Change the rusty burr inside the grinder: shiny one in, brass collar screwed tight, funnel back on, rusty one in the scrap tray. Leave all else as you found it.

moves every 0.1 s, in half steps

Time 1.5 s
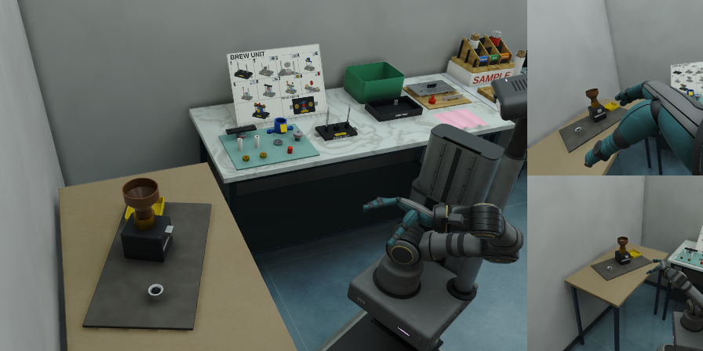C536 R564685461415546472458474587080t513490603i518589604m503590605e656727491

R496500501
E510508
E536528
E570555
E600579
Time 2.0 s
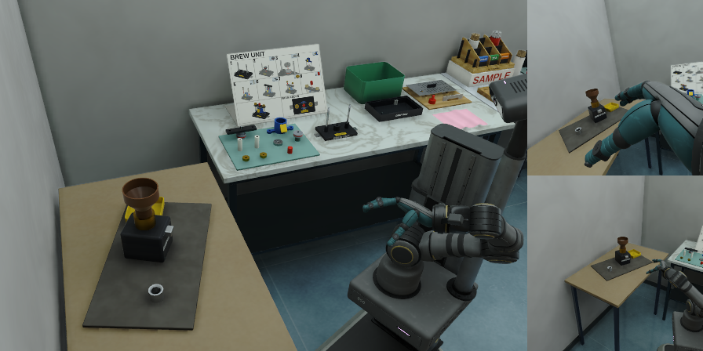C536 R564685461415546472458474587080t513490603i518589604m503590605e656727491

E614590
E605583
E576560
hold
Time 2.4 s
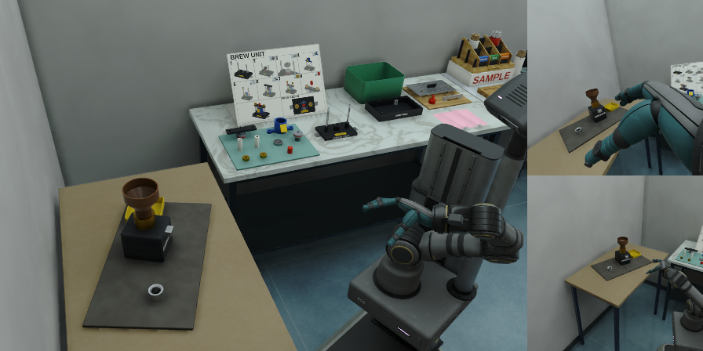C536 R564685461415546472458474587080t513490603i518589604m503590605e656727491

hold
hold
hold
hold
hold
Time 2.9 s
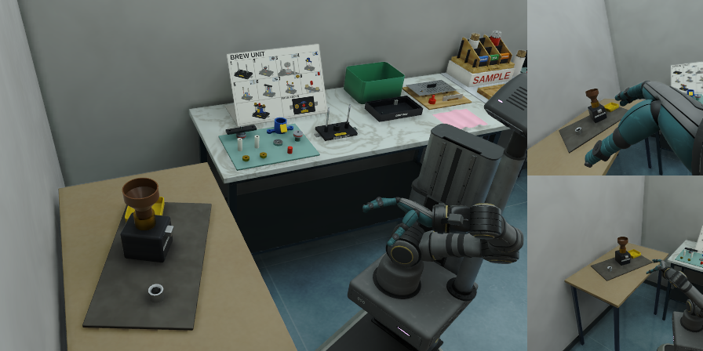C536 R564685461415546472458474587080t513490603i518589604m503590605e656727491

hold
R497496501
R497486501e500486500
R497472501e500472500
R497456501e500456500
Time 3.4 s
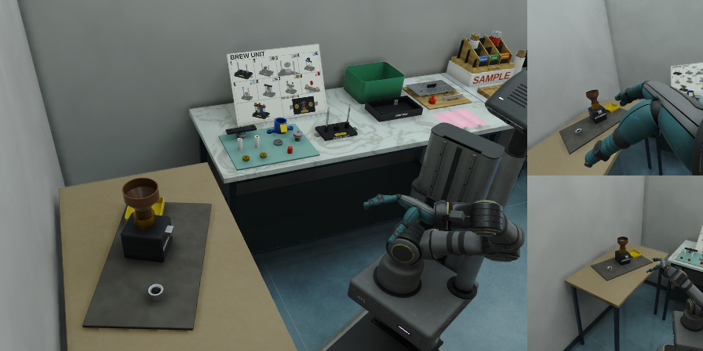C536 R564682461415546472458474587080t513490603i518589604m503590605e656725491

R497444501e498446499
R497436501e496440500
R497438501e496442498
R496444500e498446499
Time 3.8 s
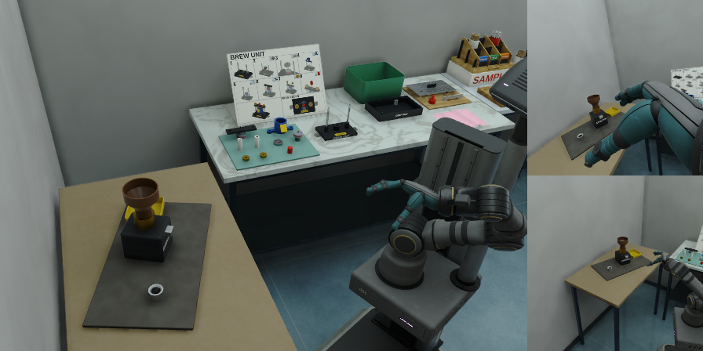C536 R564672461415546472458474587080t513490603i518589604m503590605e656716491

R496448500e500448500
R496448500e500448500
R497448501e500448500
R497448501e500448500
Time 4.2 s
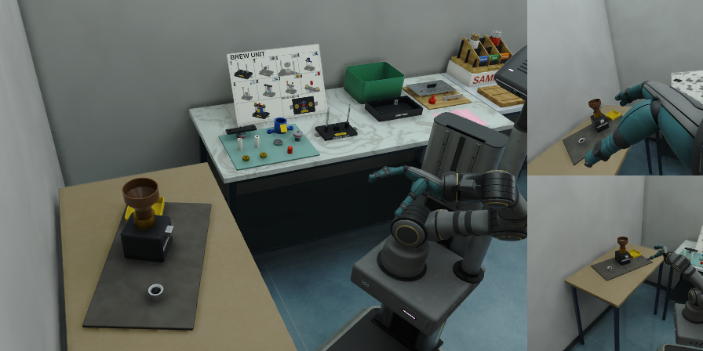C536 R564662461415546472458474587080t513490603i518589604m503590605e655707491

R497448501e500448500
R497448501e500448500
R497448501e500448500
R496450500e500448500
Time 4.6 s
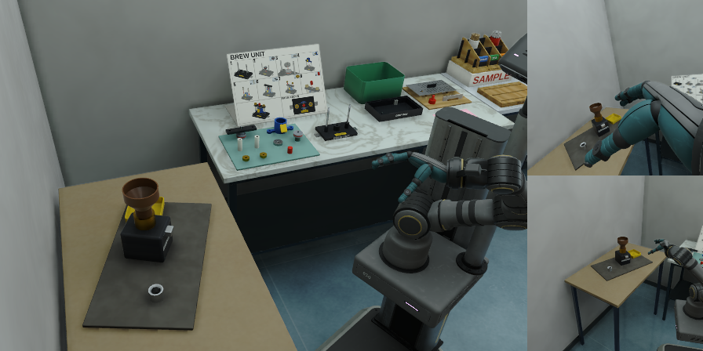C536 R564653461415546472458474587080t513490603i518589604m503590605e655698491

R496450500e500450500
R496450500e500450500
R497456501e503454499
R497466501e506460501
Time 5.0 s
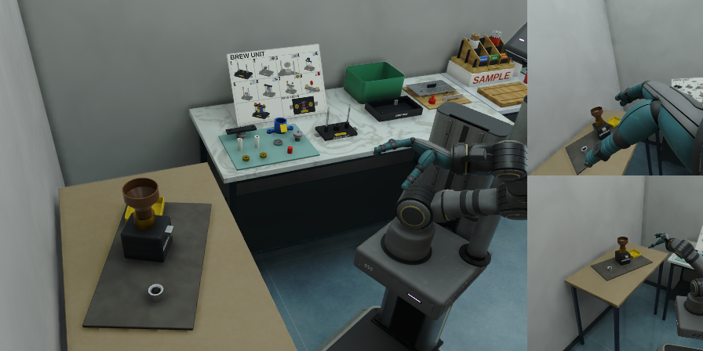C536 R564645460415546472458474587080t513490603i518589604m503590605e656689491

R497480501
hold
hold
hold
hold
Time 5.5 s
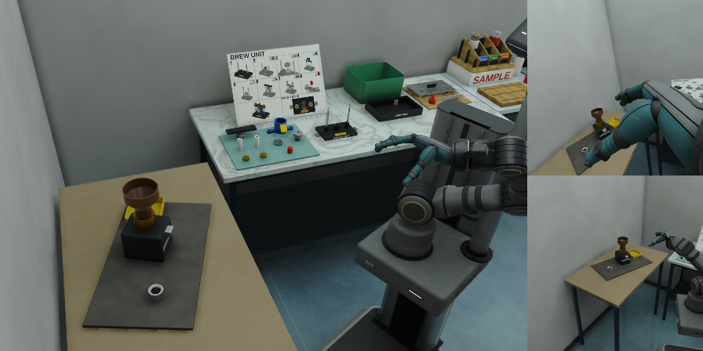C536 R564644461415546472458474587080t513490603i518589604m503590605e656686491

hold
B503497497
B510490490
B519481481
B528473472
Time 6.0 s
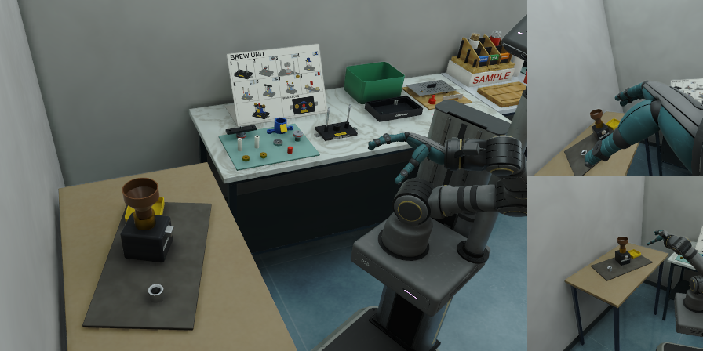C536 R558644462415545474460474588080t513490603i518589604m503590605e650686490

B535465464
B541459457
B545453452
B549450449
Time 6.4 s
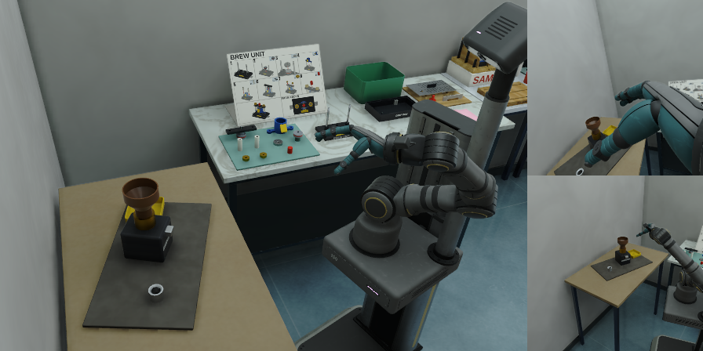C536 R533644469413546483468474591080t513490603i518589604m503590605e623686488

B550448447
B550448447
B548449449
B546453452
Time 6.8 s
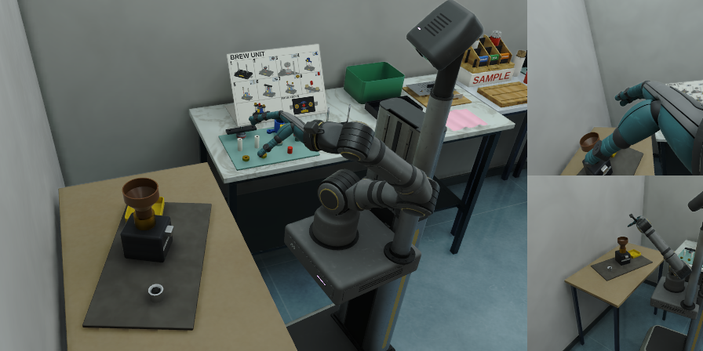C536 R496644484411546495482474595080t513490603i518589604m503590605e589686490

B541458457
B535465463
B527473471
B519481480
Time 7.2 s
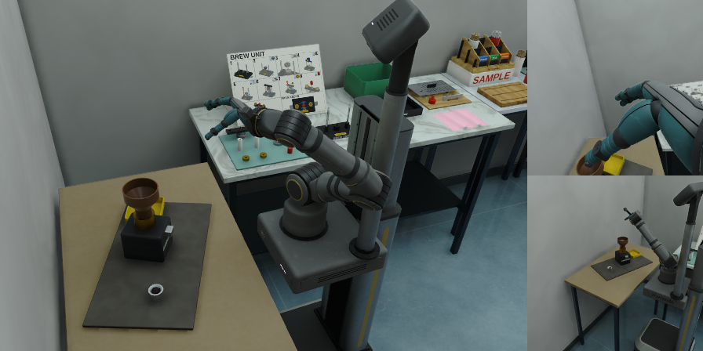C536 R466644501411546506493474596080t513490603i518589604m503590605e564686494

B511490489
hold
hold
hold
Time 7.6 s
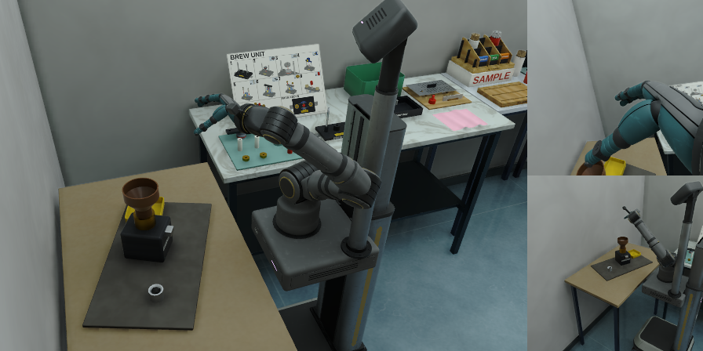C536 R462644504411546508495474596080t513490603i518589604m503590605e559686495

hold
hold
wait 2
R496500506500500498500
R492504520502504494500
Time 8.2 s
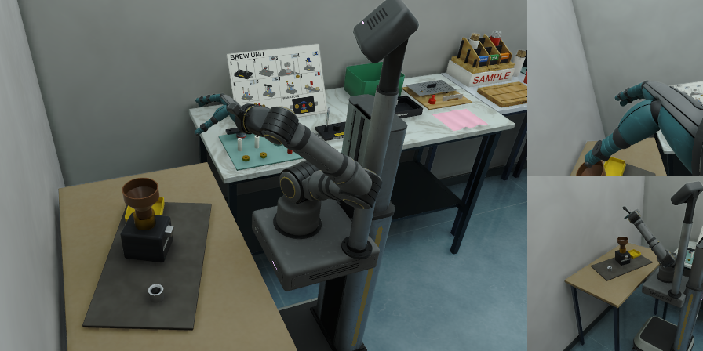C536 R463644504411546508495474596080t513490603i518589604m503590605e559686495

R486508546506510484500
R479516578510518470500e482466512
R475526612514526456500e474450522
R475536642518530440500e464438532
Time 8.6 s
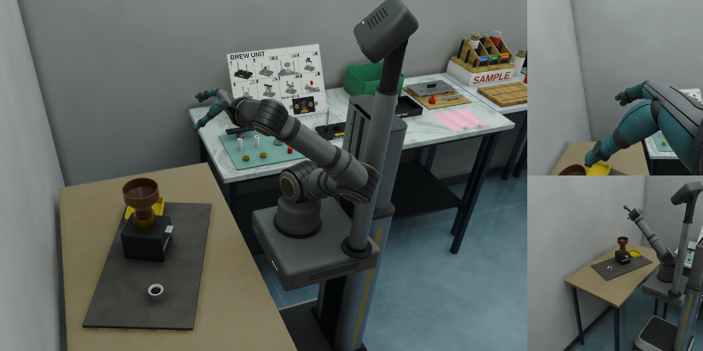C536 R460646515420557518499469595080t513490603i518589604m503590605e557681497

R477548664523534426500e454430540
R471548662517516422500e456422556
R443538624502476438500e471418584
R423520575480442466500e491422608
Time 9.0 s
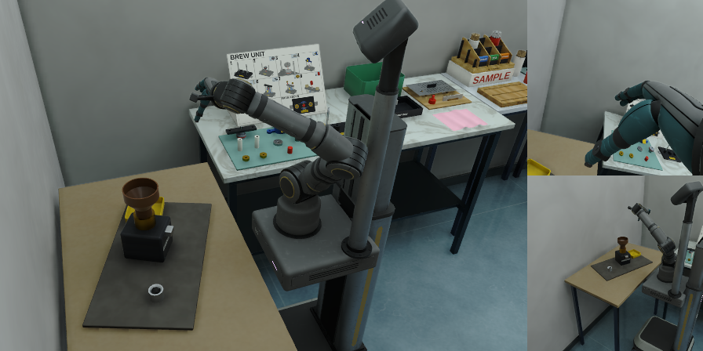C536 R456655541453582531493461592080t513490603i518589604m503590605e550668506

R414510537466426488500e499432622
R412514517460426496500e493442624
R404528505460430496500e475452620
R394546493464436496500e455460610
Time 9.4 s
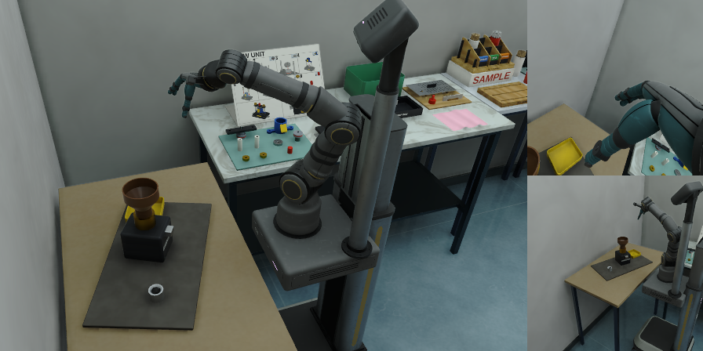C536 R442658545454588492452482586080t513490603i518589604m503590605e548657527

R388564481470442494500e437470596
R386578469476448494500e425476575
R392588459482454492500e420484555
R402592451488460494500e420490535
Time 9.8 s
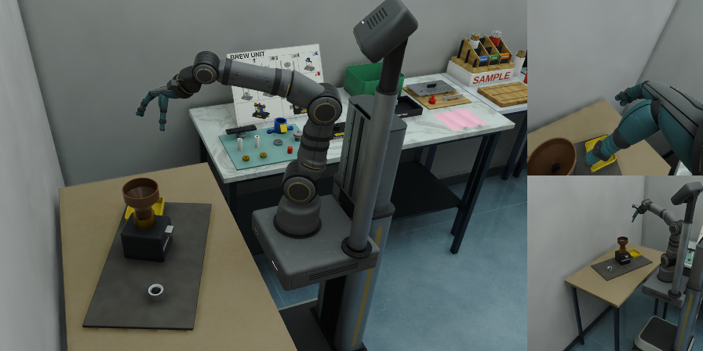C536 R423670540465587465426497567080t513490603i518589604m503590605e536653542

R416592445494466494500e424496519
R428584446498472496500e432500508
R442574452500478496500
R456560460502482498500
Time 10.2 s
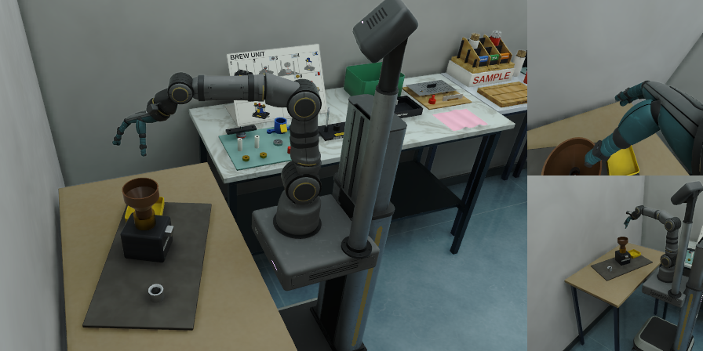C536 R410686530476587458415502553080t513490603i518589604m503590605e523652544

R470546470504488498500
R484528480502492500500
hold
R498504498
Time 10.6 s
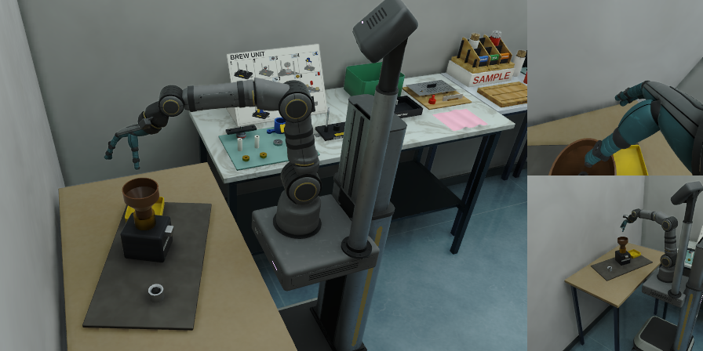C536 R407692526479588458412502547080t513490603i518589604m503590605e519653543

hold
hold
hold
R500510500t500502501i500498501m500497500
R500524500t500508501i500492501m500492500
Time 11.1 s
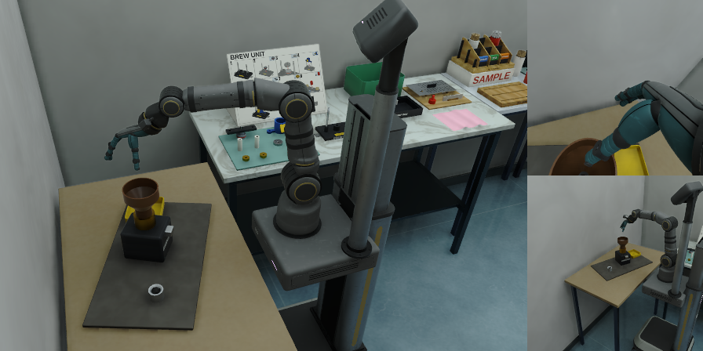C536 R407693526479588458412502547080t513491604i518588605m503588605e519653543

R502534500t500511501i500489501m500488500
R502538498t500512500i500488500m500488500
R502538498t500511500i500489500m500488500
R500538498t500512500i500489500m500488500
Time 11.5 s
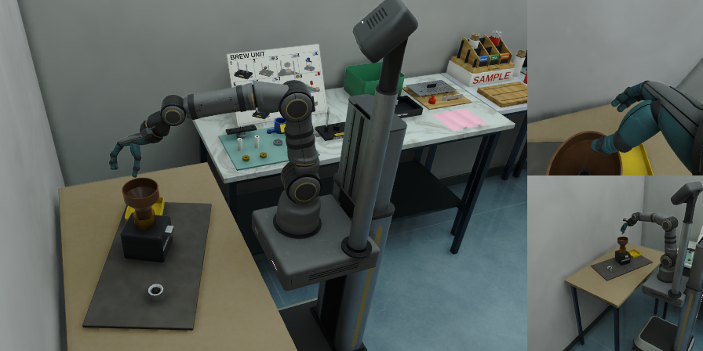C536 R407699526479588458412502547054t513505604i518572606m503573605e519653543

R500540500t500514500i500489500m500488500
R500540502t500513500i500489500m500488500
R498540502t500510500m500492500
R498540502t500507499i500494499m500497499
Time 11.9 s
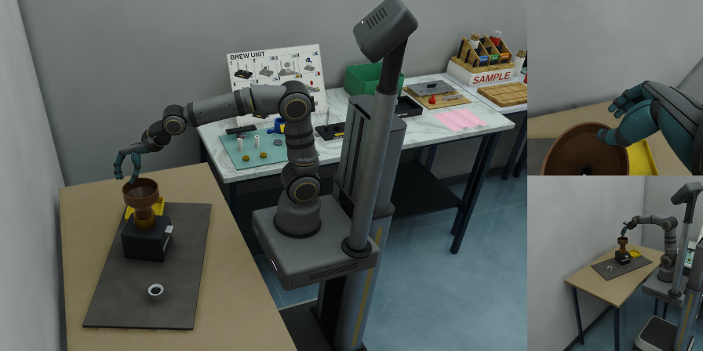C536 R407706526479588458412502547028t513519605i518560606m504560605e519653543

R498538500t500499500i500497500m500498500
R500534500t500501500i500498500m500499500
R500524500t501514497i500490498m500494499
Rt500501500i500499500m500498500
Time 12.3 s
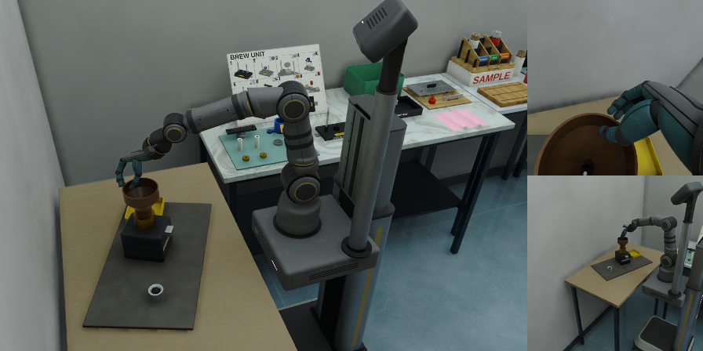C536 R407712526479588458412502547016t513526603i518553604m504556605e517653543

Rt500507498i500495499m500497499
Rt499494501i500504501m500501501
Rt500496501
Rt500498502i500499501m500499501
Rt500503501i500496500m500495500
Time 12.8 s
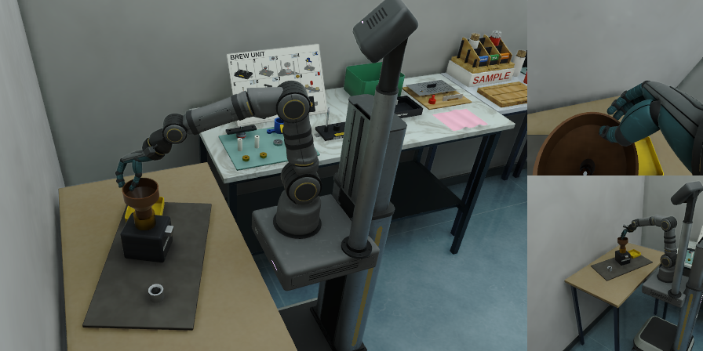C536 R407712526479588458412502547020t513523604i518556605m504556606e517653543

Rt500505500i500495500m500494500
Rt500507500i500494500m500494500
Rt500506500i500495500m500494500
Rt500505500i500494500m500494500
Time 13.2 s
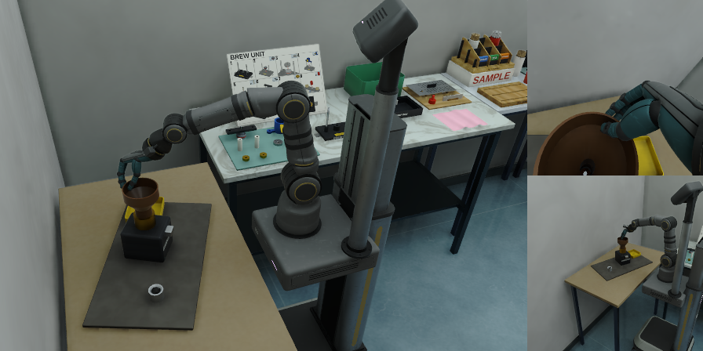C536 R407712526479588458412502547007t513529605i518549606m504549606e517653543

Rt500506500i500494500m500494500
Rt500506500i500494500m500494500
R498498500t500506498i500497499m500498499
R498486500t501514494i499492496m500496497
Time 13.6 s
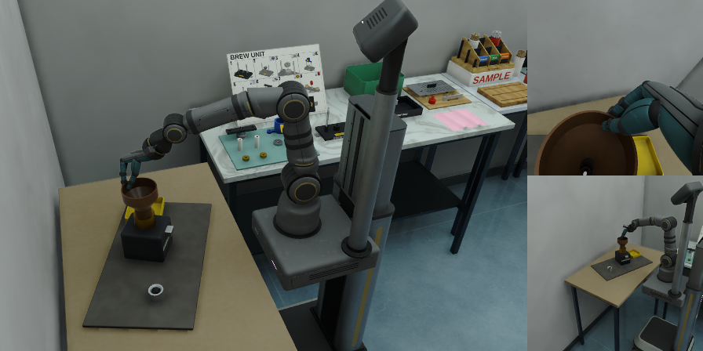C536 R407712526479588458412502547000t513532606i518544606m503545607e517653543

R498474500t503522489i499488493m500493495
R498460500500502500500t503524488
R498458496t503526488i498486493m501491496
R490462472500508500500t503524489i496487494
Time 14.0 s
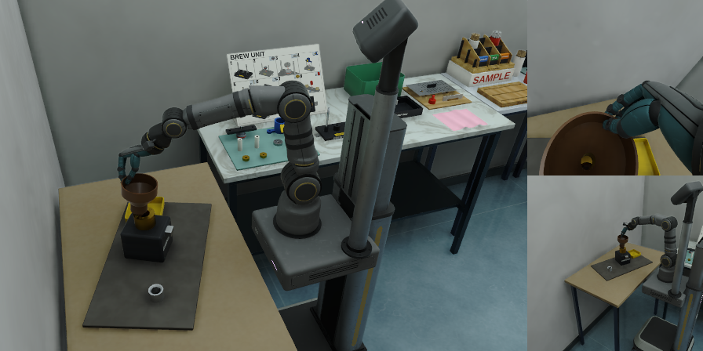C536 R407706526479588458412502548000t513534604i520542605m503545605e518653543

R482474444500514498500m501489495
R473496416500522498500i498486493
R469518400498528496500
R467540396498530498500e442520448
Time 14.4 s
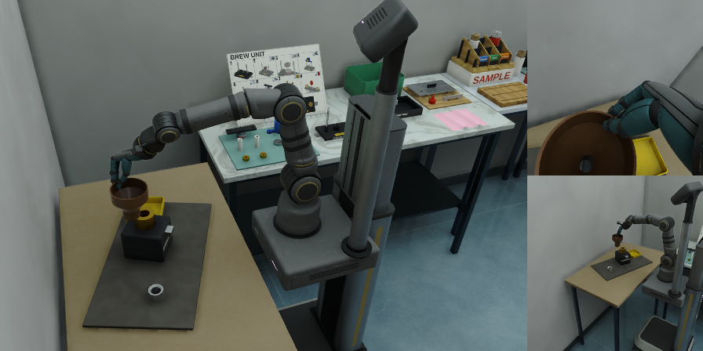C536 R403705514476589460418503557000t512533605i517543605m501544605e513654539

R469554398498528498500
R471568410498526500500
R475578422498522500500
R478590440498518500500
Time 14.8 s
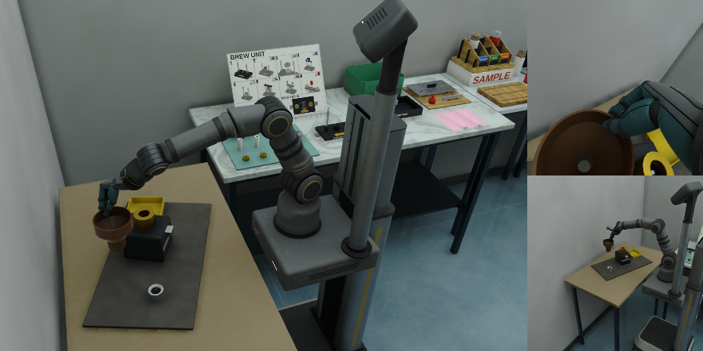C536 R398715498470588464428504569000t512533605i517543605m501543605e503659529

R484596452498514498500
R490600468
R494598478498506500500
R496586490
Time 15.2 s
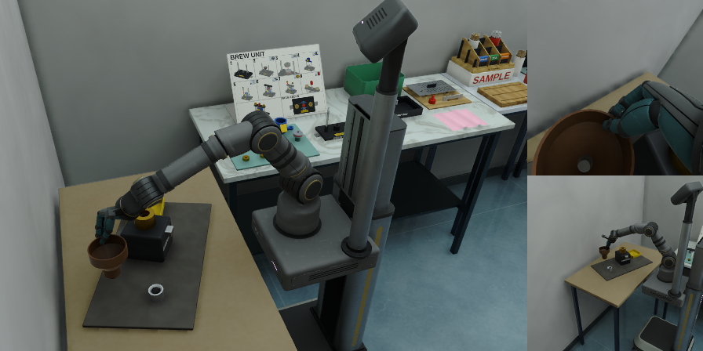C536 R396730491469589465433505574000t512533605i517543605m501543605e497665521

R498568496
R500540502
hold
R500502502
